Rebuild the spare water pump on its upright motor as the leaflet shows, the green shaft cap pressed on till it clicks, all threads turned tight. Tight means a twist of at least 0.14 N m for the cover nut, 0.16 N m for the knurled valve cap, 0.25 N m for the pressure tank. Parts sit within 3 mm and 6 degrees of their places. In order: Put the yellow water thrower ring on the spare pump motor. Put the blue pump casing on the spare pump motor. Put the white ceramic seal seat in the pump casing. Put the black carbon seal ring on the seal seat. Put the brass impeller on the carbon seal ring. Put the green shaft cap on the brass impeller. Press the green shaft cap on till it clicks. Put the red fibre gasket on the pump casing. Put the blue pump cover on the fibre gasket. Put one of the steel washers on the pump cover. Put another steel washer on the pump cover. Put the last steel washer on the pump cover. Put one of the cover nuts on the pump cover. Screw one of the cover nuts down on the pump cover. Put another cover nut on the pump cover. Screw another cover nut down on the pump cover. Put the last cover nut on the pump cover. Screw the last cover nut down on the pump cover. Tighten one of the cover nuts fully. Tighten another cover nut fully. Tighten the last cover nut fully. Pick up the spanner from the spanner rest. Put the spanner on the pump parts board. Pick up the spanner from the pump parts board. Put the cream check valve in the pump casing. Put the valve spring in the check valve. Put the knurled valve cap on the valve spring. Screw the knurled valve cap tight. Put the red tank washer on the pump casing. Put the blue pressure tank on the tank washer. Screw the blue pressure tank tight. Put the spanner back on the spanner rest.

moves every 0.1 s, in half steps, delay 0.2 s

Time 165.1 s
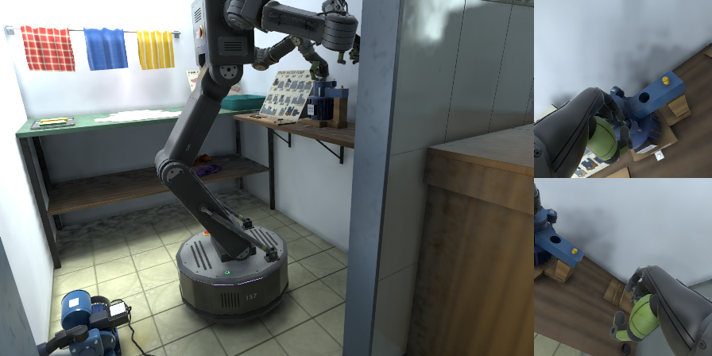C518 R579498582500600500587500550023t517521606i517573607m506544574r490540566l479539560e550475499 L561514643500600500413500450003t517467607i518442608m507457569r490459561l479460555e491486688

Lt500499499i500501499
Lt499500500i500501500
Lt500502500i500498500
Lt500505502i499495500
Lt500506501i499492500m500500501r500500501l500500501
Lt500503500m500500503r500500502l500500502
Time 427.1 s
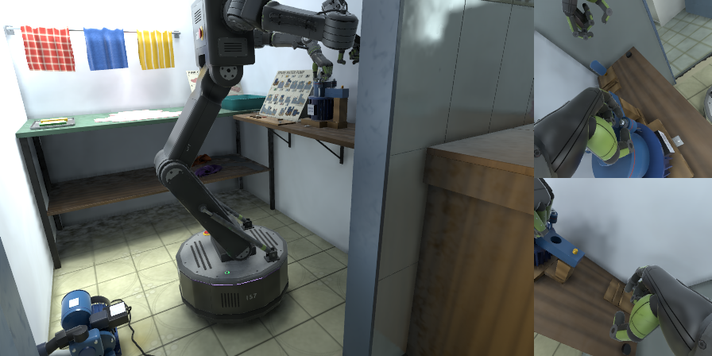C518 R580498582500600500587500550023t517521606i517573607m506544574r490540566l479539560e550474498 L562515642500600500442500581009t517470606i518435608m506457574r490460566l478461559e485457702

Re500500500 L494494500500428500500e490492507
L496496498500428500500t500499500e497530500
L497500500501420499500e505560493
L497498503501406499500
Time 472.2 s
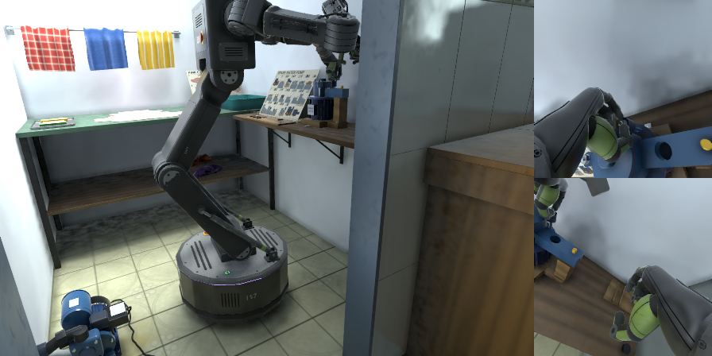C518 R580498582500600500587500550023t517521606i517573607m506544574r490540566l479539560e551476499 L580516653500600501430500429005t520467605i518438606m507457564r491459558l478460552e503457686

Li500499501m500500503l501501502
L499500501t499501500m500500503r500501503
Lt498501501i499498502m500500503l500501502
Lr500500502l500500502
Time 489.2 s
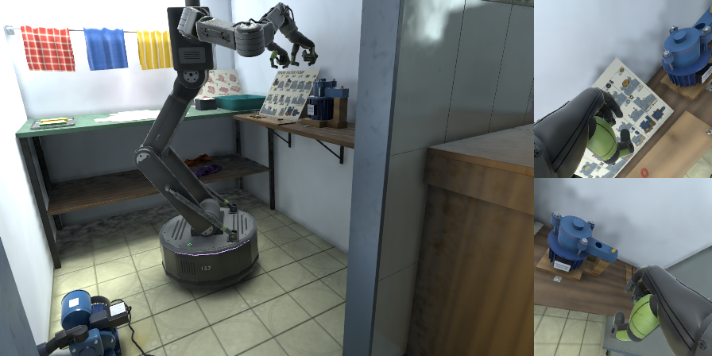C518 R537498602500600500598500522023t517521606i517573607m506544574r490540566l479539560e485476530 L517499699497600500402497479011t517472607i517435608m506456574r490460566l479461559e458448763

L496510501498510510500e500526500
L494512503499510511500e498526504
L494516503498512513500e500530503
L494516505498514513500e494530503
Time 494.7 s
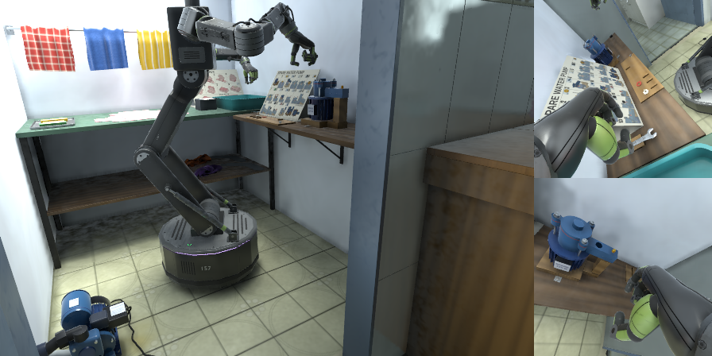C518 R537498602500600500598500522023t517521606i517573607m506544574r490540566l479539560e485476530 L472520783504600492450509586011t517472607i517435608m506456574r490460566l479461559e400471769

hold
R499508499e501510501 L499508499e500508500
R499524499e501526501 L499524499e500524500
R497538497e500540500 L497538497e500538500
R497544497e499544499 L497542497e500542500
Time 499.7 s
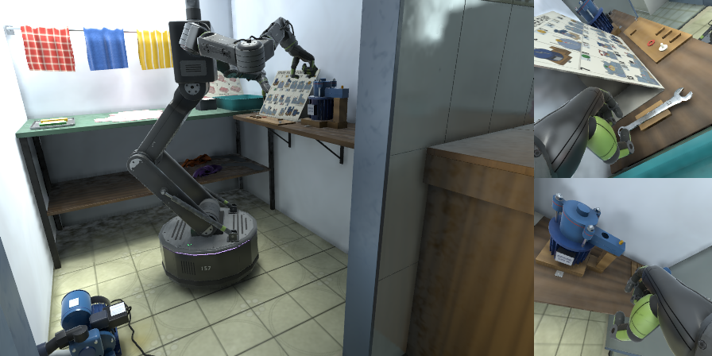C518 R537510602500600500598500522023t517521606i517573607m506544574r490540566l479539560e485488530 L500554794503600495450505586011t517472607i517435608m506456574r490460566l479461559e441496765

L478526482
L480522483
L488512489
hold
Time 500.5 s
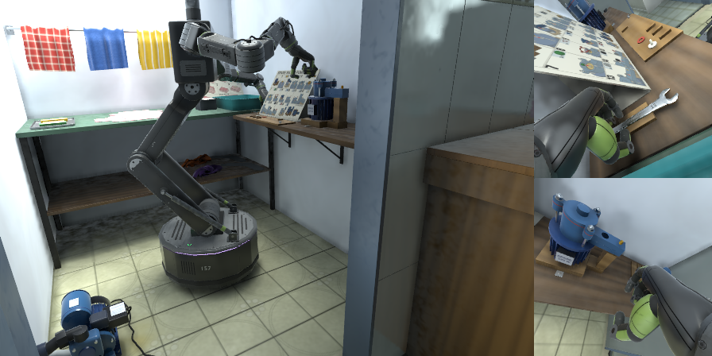C518 R537510602500600500598500522023t517521606i517573607m506544574r490540566l479539560e485488530 L496562790502600497450504586011t517472607i517435608m506456574r490460566l479461559e433500765

L499512493
L499510496
L499510499
hold
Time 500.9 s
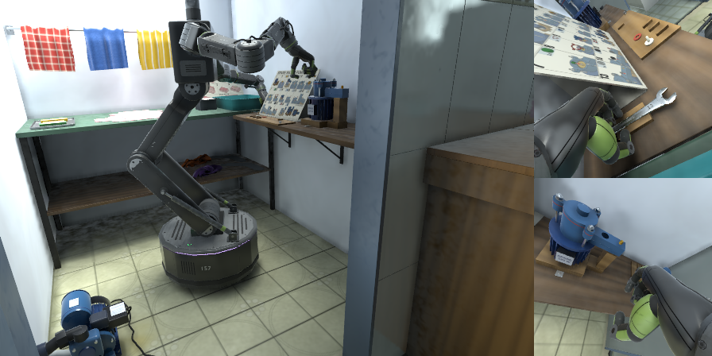C518 R537510602500600500598500522023t517521606i517573607m506544574r490540566l479539560e485488530 L496565789502600498450503587012t517472606i517434608m506456574r490460566l479461559e433501765

hold
hold
L497504497
L497502497t500496501i500504501
hold
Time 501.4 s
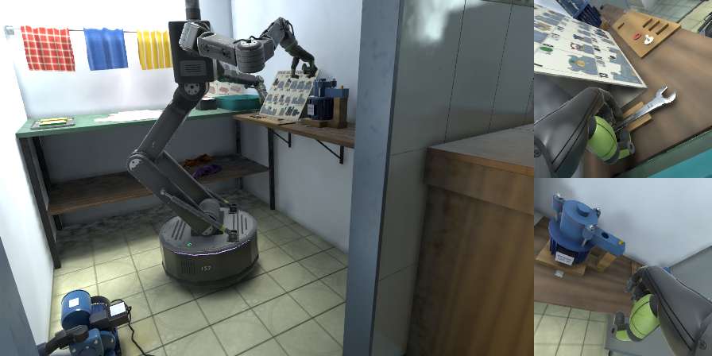C518 R537510602500600500598500522023t517521606i517573607m506544574r490540566l479539560e485488530 L496565789502600498450503587012t517472606i518434607m506456574r490460566l479461559e433501765

Li500505500
L499502496t501497500i501505500
Li501505500
Lt501498500i501505500
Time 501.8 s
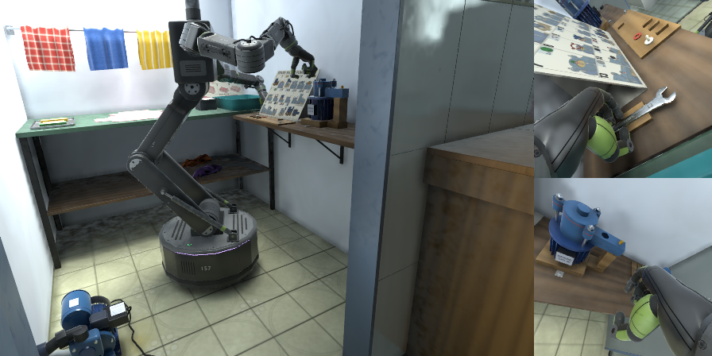C518 R537510602500600500598500522023t517521606i517573607m506544574r490540566l479539560e485488530 L496565789502600498450503587006t517468606i518439608m506456574r490460566l479461559e433501765

Lt500503500i500505500
Li500505500
Lt500499500i500501500r500500499
Lt500496499i500501499m500500498r500500498l500500499
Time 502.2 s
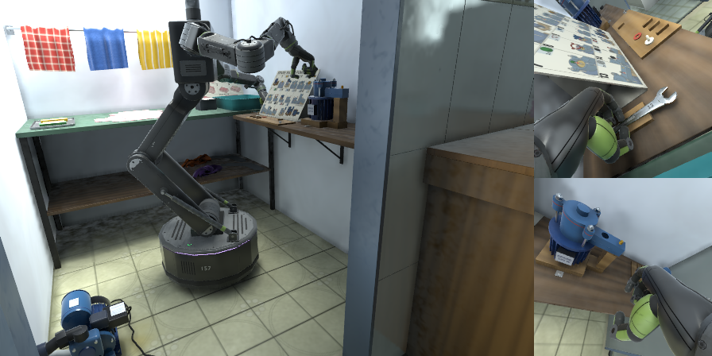C518 R537510602500600500598500522023t517521606i517573607m506544574r490540566l479539560e485488530 L496565788502600498450503587004t518469606i519444607m506456574r490460566l479461559e433501765

Lm500500497r500500497l500500497
Lt500496499i500503498r500500497
Li501504498m500500497r500500497
Lm500500497r500500497l500499498
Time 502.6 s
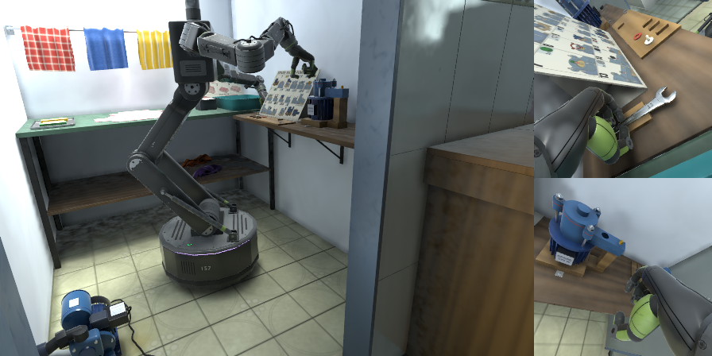C518 R537510602500600500598500522023t517521606i517573607m506544574r490540566l479539560e485488530 L496565789502600498450503587002t518466606i518443607m506456572r490460564l479460557e433501765

hold
Lm500500497r500499498
L497496497t500498499m500500499
L497488497r500499500
L496484501
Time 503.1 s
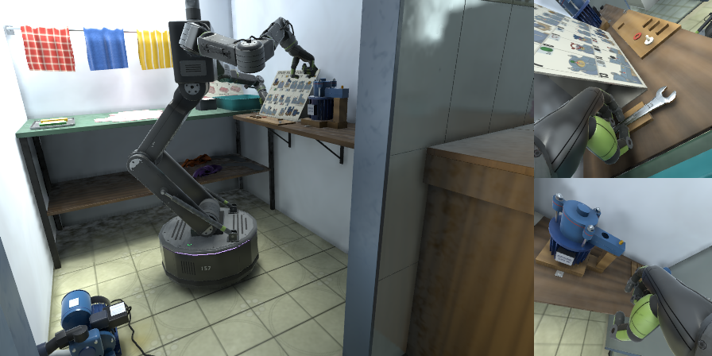C518 R537510602500600500598500522023t517521606i517573607m506544574r490540566l479539560e485488530 L496565789502600498450503587002t518466606i519443608m506456568r490459560l478459555e433501765

L496482504499500499500t500497498i501505497
L496486504
L497492500499500499500t500495497i501506497m500500499r500499499l500500499
hold
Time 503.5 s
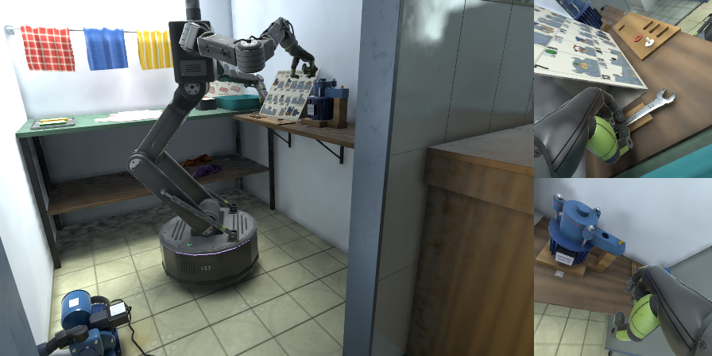C518 R537510602500600500598500522023t517521606i517573607m506544574r490540566l479539560e485488530 L496563789502600497450504587002t518466606i519443607m506456568r490459561l478459555e432500765

Lt500494497i501508496m500499498r500499498l500500498
L499496499
L504498499t500493496i501509495m500500497r499499498l500499498
L507502499501500501500
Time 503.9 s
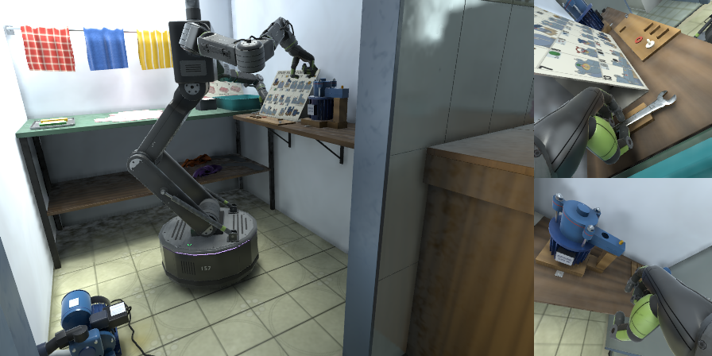C518 R537510602500600500598500522023t517521606i517573607m506544574r490540566l479539560e485488530 L495562789503600496450504587002t518466606i519443608m506456567r490458559l478459554e432500765

L510506499t500492496m500500498r500499498
L511506501503500500500
L508506500503500500500
L504506499t500494497i501507496m500500499l500500499
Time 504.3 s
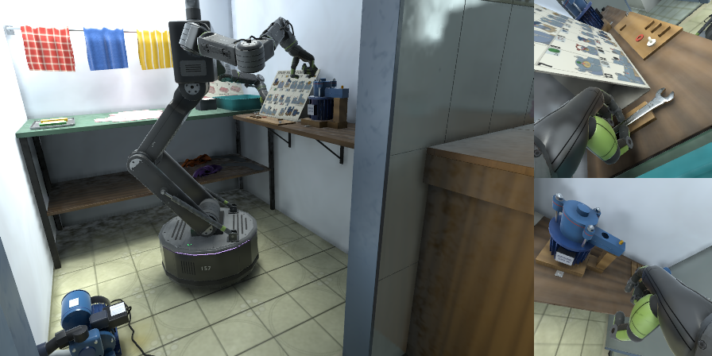C518 R537510602500600500598500522023t517521606i517573607m506544574r490540566l479539560e485488530 L497564790502600497450504587002t518466606i518443608m506456564r490457557l478458552e436501764

L500504497t500498499i500503499m500500499l500500499
Lt500501500i500499500m500500501l500500501
Lt500504501i500497500m500500501r500500501l500500501
Lt500506501i499494500
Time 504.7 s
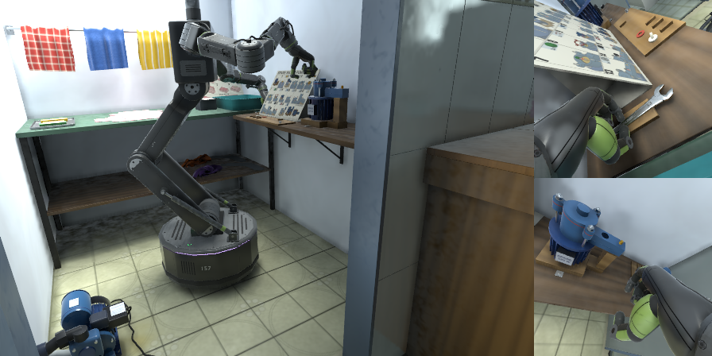C518 R537510602500600500598500522023t517521606i517573607m506544574r490540566l479539560e485488530 L498565790502600498450503587002t518466607i518443608m506456563r490457557l478458551e438501764

Lt500508501i499490500m500501504r500502503l501502502
Lt499509501i499493500m500500506r500501503l501501503
Lt499508501m500500506r500503504l501503504
Lt499505500m500500506r500503504l501502503
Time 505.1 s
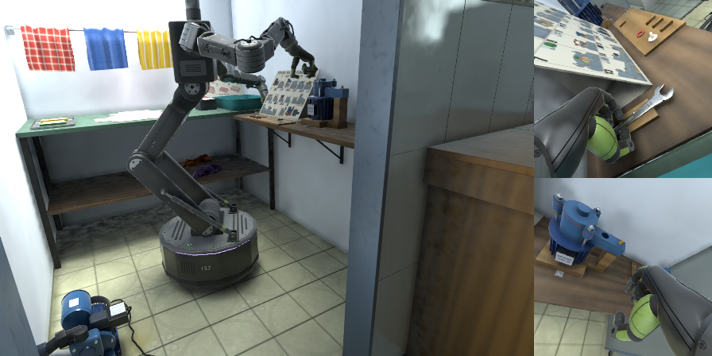C518 R537510602500600500598500522023t517521606i517573607m506544574r490540566l479539560e485488530 L499565790502600498450502587011t518472606i518435607m506456566r490458559l478460553e438501764

Lt499500500m500501505r500501506l500501505
Lt500497499i501503499m500500502r500500503l500499503
Lt500493499i501506498m500500498r500499499l500499500
Lt501490498i502509497m500500497l501499497
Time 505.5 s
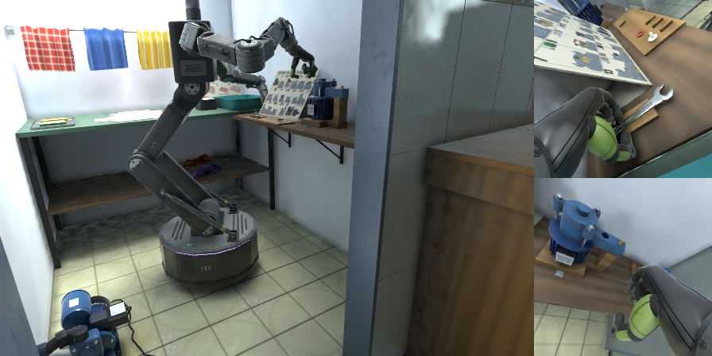C518 R537510602500600500598500522023t517521606i517573607m506544574r490540566l479539560e485488530 L499565790502600498450502587016t517476606i517433607m506457574r490460565l479462558e438501764

Lt500499501i499497501m500500502r500500501l500500501
L493494495m500500502l500500502
L489492494t500505502m500500503l500500502
L485494495l500500501
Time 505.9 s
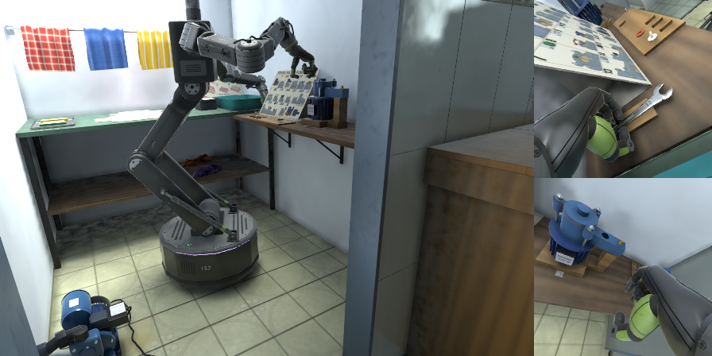C518 R537510602500600500598500522023t517521606i517573607m506544574r490540566l479539560e485488530 L498565790502600498450503587007t517469605i518438606m506457573r491460564l479461558e437501764

L486498494t500501500
L490500495
L496502496
L499502499
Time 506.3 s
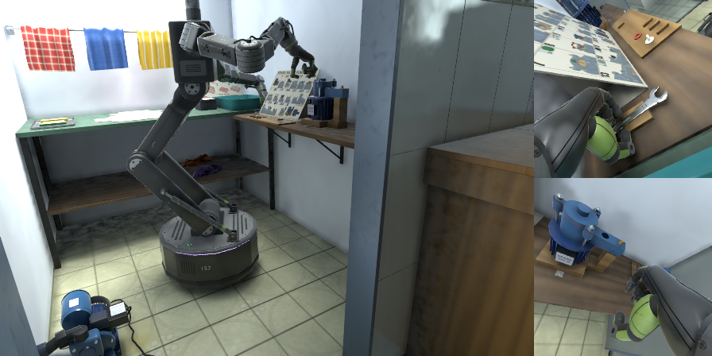C518 R537510602500600500598500522023t517521606i517573607m506544574r490540566l479539560e485488530 L496565789502600498450502587013t517473606i517433607m506457574r490460566l478461560e433501765

Lt500495500i500504500
hold
Li500504501
Li500504501
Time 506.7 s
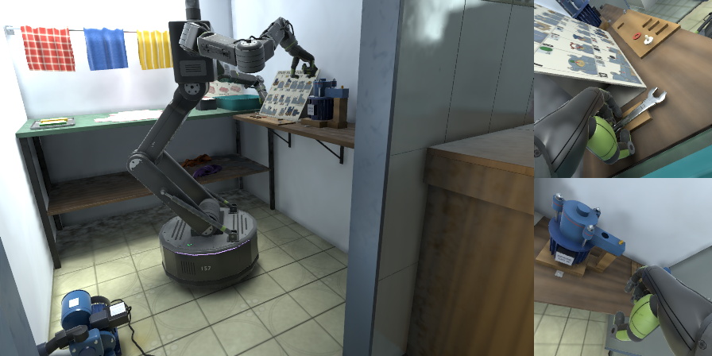C518 R537510602500600500598500522023t517521606i517573607m506544574r490540566l479539560e485488530 L496565789502600498450503587010t517471606i518435607m506457574r490460566l478461560e433501765

Li501504501
Lt501499500i501505500
Lt501498500i501505500
Lt500497500i500505500
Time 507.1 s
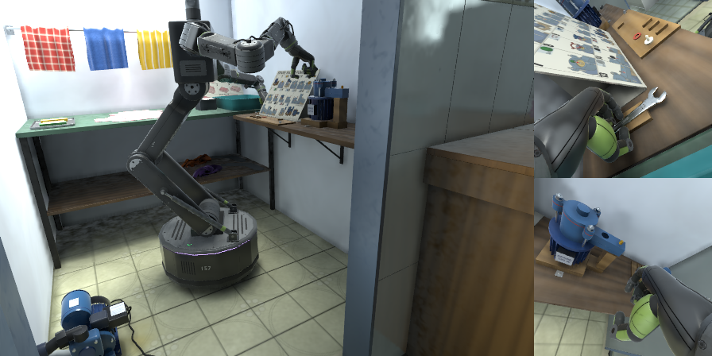C518 R537510602500600500598500522023t517521606i517573607m506544574r490540566l479539560e485488530 L496565789502600498450503587004t517468606i519440608m506457574r490460566l478461560e433501765

Lt500498501i499500501
Lt500497499i500503499m500500499l501500499
Li501503498m500500497r500500498l501500498
Lt501497498i501505498
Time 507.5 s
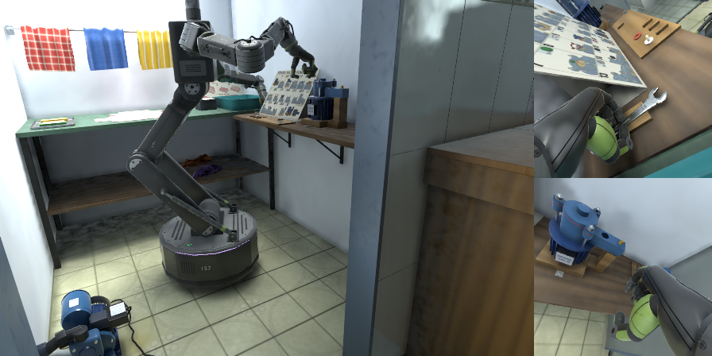C518 R537510602500600500598500522023t517521606i517573607m506544574r490540566l479539560e485488530 L496565789502600498450503587002t517466607i518442608m506457574r490460566l478461560e433501765

Lm500500497l500500498
Lr499499498
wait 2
L497496497
L496492498
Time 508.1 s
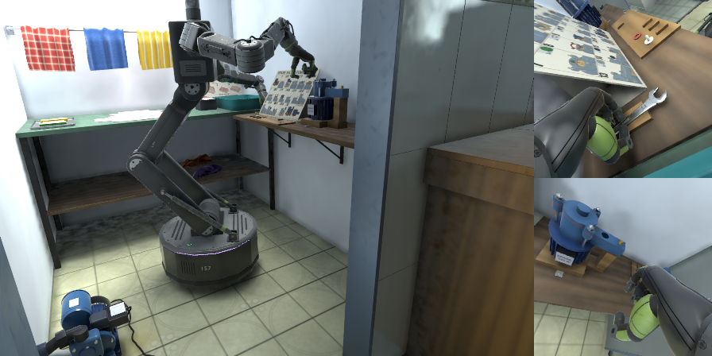C518 R537510602500600500598500522023t517521606i517573607m506544574r490540566l479539560e485488530 L496565789502600498450503587002t518466606i519442608m507457571r490459562l479461557e433501765

L497488500
L500486503499500499500t500496498m500500499l500499499
L503484503t500494498i501506497r500500499
L501486501499500499500
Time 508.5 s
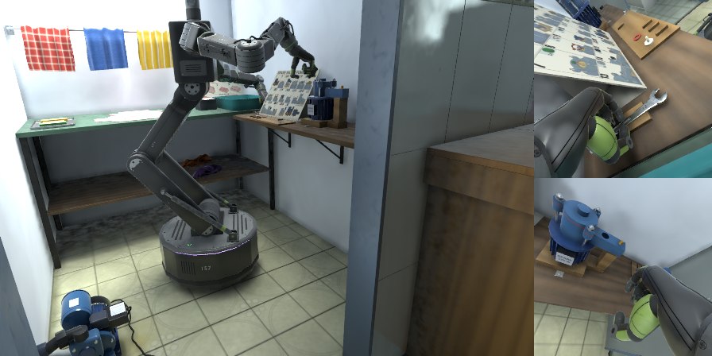C518 R537510602500600500598500522023t517521606i517573607m506544574r490540566l479539560e485488530 L496564789502600498450503587001t518466606i519443608m507457570r490459562l479461557e433500765

L499490501t500493497i501508496m500500499r500500499l501500499
hold
Lt500492496i502509495m500499498r500499498l500500499
hold
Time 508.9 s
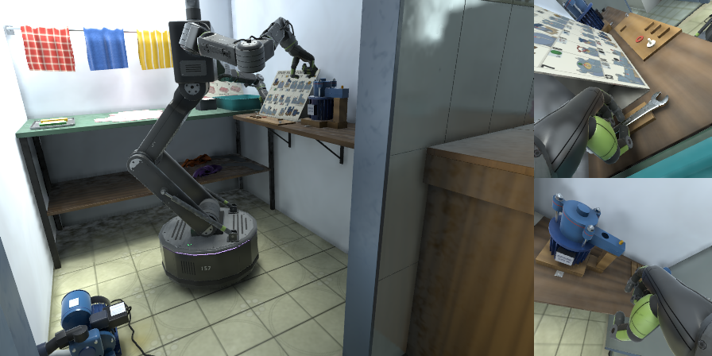C518 R537510602500600500598500522023t517521606i517573607m506544574r490540566l479539560e485488530 L496562790502600497450504587001t518466606i518443609m507457569r490459561l479460556e434500765

L500496497t500490495i502510493m500500498l500500499
L503490500i502511493m500500498r500500499l501499498
L505486503t501489495r500500498
L507484505499500499500i503512492m500499498r500499498l500499498
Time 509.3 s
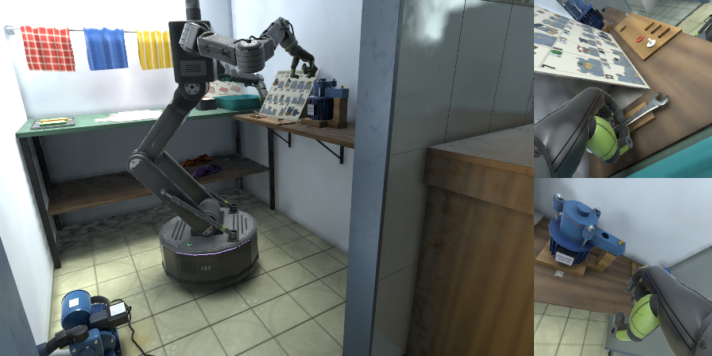C518 R537510602500600500598500522023t517521606i517573607m506544574r490540566l479539560e485488530 L496562790502600497450504587001t518466606i518443609m507456567r490458560l478460554e434500765

L507484505t501488494i503513492m500499498r500499498
L507484505500498500500m500500498r500499498l500500498
L505484503500498500500m500500498
L503488500t501489494
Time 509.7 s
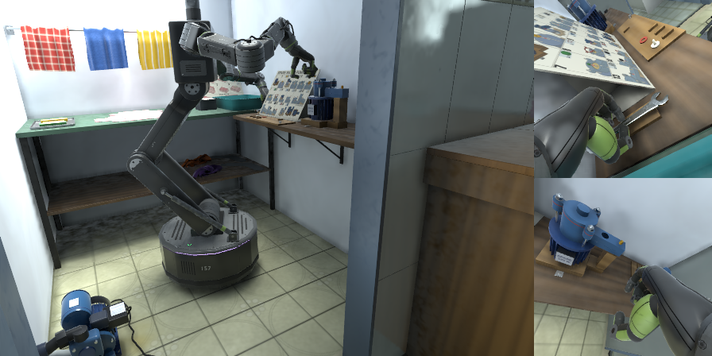C518 R537510602500600500598500522023t517521606i517573607m506544574r490540566l479539560e485488530 L498559792503600496450505586002t518465606i518443609m507455564r490458557l478459552e437499765

hold
hold
hold
L500494500t500490495i502512492r500499499l500499500
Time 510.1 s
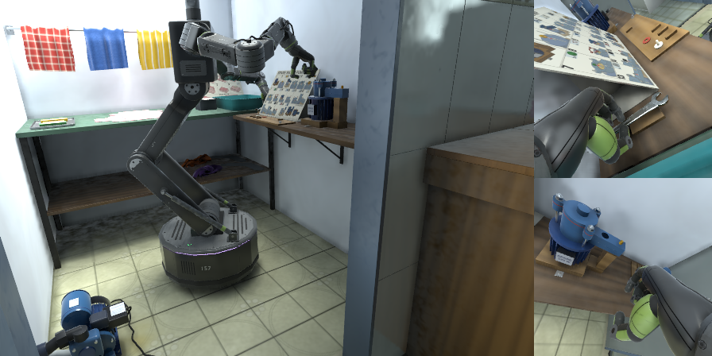C518 R537510602500600500598500522023t517521606i517573607m506544574r490540566l479539560e485488530 L499558792503600496450505586001t518465606i518443609m507455563r490457556l478459551e438498765

L501490501t500491496i502511493
L503490503
L503490503t500492496
L501490501i502510493
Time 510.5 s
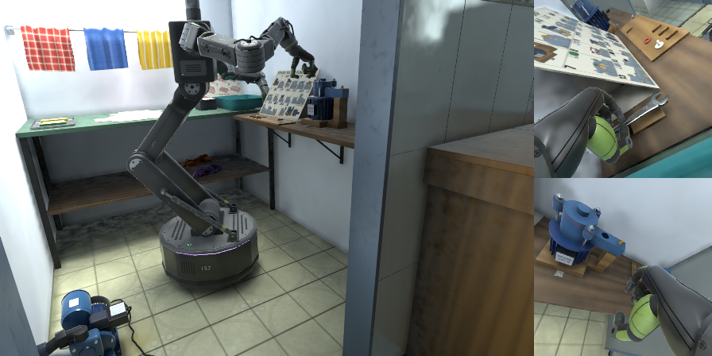C518 R537510602500600500598500522023t517521606i517573607m506544574r490540566l479539560e485488530 L500557793503600496450505586001t518465606i518443609m507455563r490457556l478458551e439498765

L500488503500500500500
L501488504
L501490501t500493497
hold
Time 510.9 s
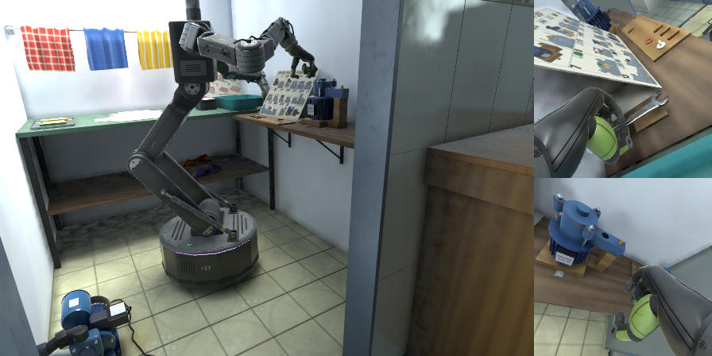C518 R537510602500600500598500522023t517521606i517573607m506544574r490540566l479539560e485488530 L500555794503600496450505586001t518465606i518443609m507455563r490457556l478458551e442497765

L499494499
hold
L499496499
hold
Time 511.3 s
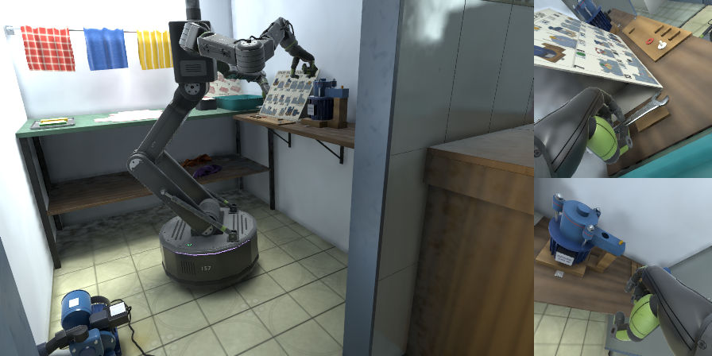C518 R537510602500600500598500522023t517521606i517573607m506544574r490540566l479539560e485488530 L501555794503600496450505586002t518466606i518443609m507455563r490457556l478458551e442496765

L499496499
L497484500
L496472504
L494468505
L494468505
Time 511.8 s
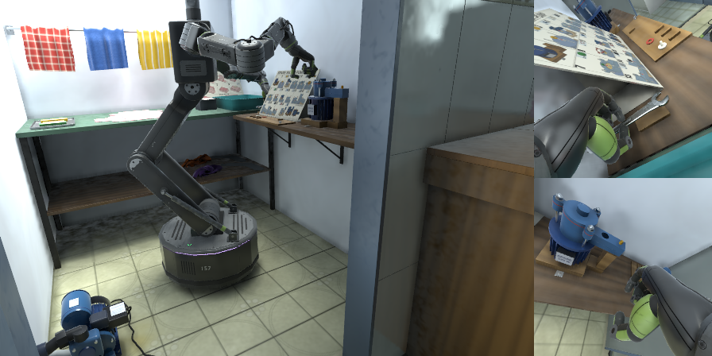C518 R537510602500600500598500522023t517521606i517573607m506544574r490540566l479539560e485488530 L501553795503600496450505586002t518466606i518443609m507455563r490457556l478458551e442495765

L493468507
L492468509
L491470508
L490470509
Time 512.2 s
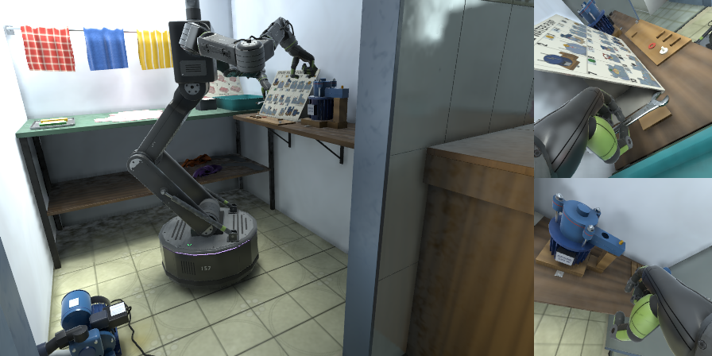C518 R537510602500600500598500522023t517521606i517573607m506544574r490540566l479539560e485488530 L500547797503600496450505586002t518466606i518443609m507455563r490457556l478458551e442493766

L487466506
L483466502
L475466496e464486514
L471464491e448482514
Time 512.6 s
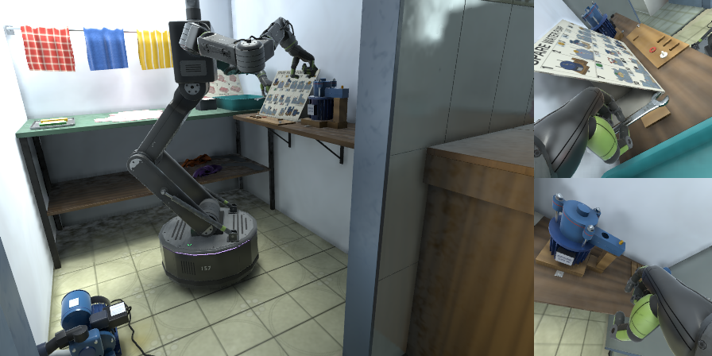C518 R537510602500600500598500522023t517521606i517573607m506544574r490540566l479539560e485488530 L498541799503600496450505586002t518466606i518443609m507455563r490457556l478458551e439490768

L464466484
L465470475
L473478479
L484486485
